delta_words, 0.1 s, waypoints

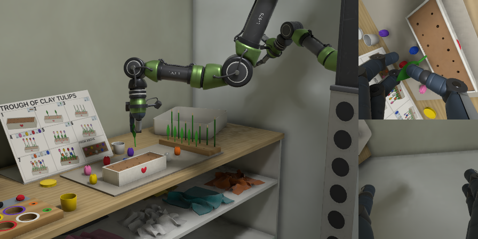R 353 198 2222, -60 12 79, -8 -99 9, 126, tips 0 -75 146, 12 74 147, -12 74 147. L -156 440 1647, -10 89 44, 21 45 -87, 2, tips 0 -7 135, 12 -36 147, -12 -17 149. Base. Camera 611, 0 23 97, 100 0 0

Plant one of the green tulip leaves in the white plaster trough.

R right 1 tipaway 0t500500500i500500500m500500500 L left 29 down 9 near 27 tipnear 1 cw 1 tipleft 2 close 2t500495497i500500500m500513495 B500500500
